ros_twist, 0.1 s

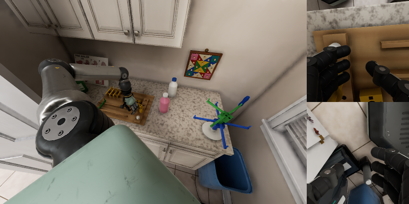R 59 -326 559, -1 0 -100, 0 100 0, 40, tips 0 -30 145, 23 28 146, 0 28 146, -23 28 146. L 334 524 1020, -6 -11 -99, -35 93 -8, 22, tips 0 21 145, 23 -19 147, 0 -19 147, -23 -19 147. Base. Head 45 48. Camera 108 57 1665, 47 47 -74, 70 -71 0

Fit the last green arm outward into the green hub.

right_twist: {linear: {x: 0.000, y: 0.000, z: 0.000}, angular: {x: 0.00, y: 0.00, z: 0.00}}
right_gripper: {position: 0.040}
right_thumb: {thumb_x: 0.000, thumb_y: 0.000, thumb_z: 0.000}
right_index: {index_x: 0.000, index_y: 0.000, index_z: 0.000}
right_middle: {middle_x: 0.000, middle_y: 0.000, middle_z: 0.000}
right_ring: {ring_x: 0.000, ring_y: 0.000, ring_z: 0.000}
left_twist: {linear: {x: -0.084, y: 0.211, z: -0.059}, angular: {x: -0.01, y: 0.01, z: 0.13}}
left_gripper: {position: 0.022}
left_thumb: {thumb_x: 0.000, thumb_y: 0.000, thumb_z: 0.000}
left_index: {index_x: 0.000, index_y: 0.000, index_z: 0.000}
left_middle: {middle_x: 0.000, middle_y: 0.000, middle_z: 0.000}
left_ring: {ring_x: 0.000, ring_y: 0.000, ring_z: 0.000}
cmd_vel: {linear: {x: 0.000, y: 0.000}, angular: {z: 0.00}}
head: {pan: 0.00, tilt: 0.00}
